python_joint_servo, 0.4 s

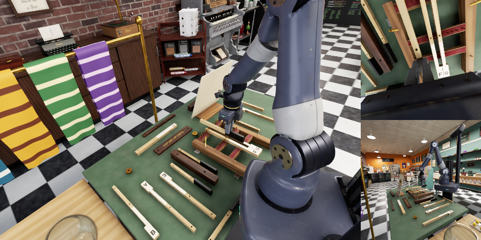R joints 52 27 118 1 36 -28, 252 -241 155, 1 0 -100, -41 -91 -1, 10. Torso joints 575. Base. Camera 224 410 712, 28 -74 -61, -95 -31 -6
arm.servo_j([0.903, 0.467, 2.054, 0.013, 0.621, -0.490])
arm.gripper.move(0.010)
torso.move(0.575)
base.move(0.000, 0.000, 0.000)

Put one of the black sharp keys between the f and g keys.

arm.servo_j([1.045, 0.617, 1.981, -0.003, 0.541, -0.620])
arm.gripper.move(0.000)
